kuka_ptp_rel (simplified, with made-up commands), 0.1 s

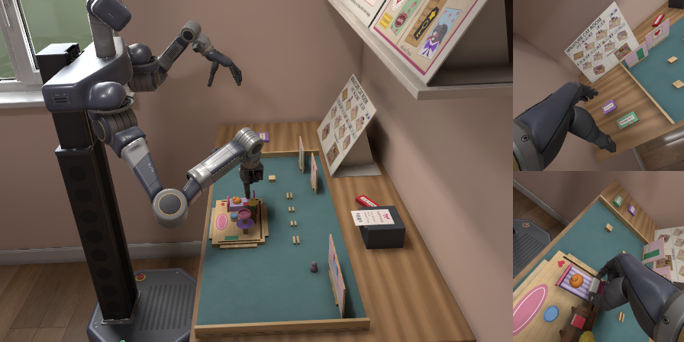R joints 44 55 -70 92 76 -90 -50, 447 -131 881, 0 -16 -99, 1 99 -16, 17, tips 15 24 125, 15 69 126, 7 44 66, -10 42 59, -22 40 53. L joints 91 76 -49 119 83 -98 19, 367 368 1090, 0 0 -100, -100 0 0, 96, tips 15 12 123, 21 -106 124, 4 -106 125, -13 -107 122, -28 -104 102. Torso joints 561. Base. Camera 479 -1437 1697, 0 87 -49, 100 -2 -4

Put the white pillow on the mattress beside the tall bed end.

R: PTP_REL {A1 0.00, A2 -0.06, A3 -0.03, A4 -0.11, A5 -0.05, A6 0.07, A7 -0.12}
R: GRIP(2.2)
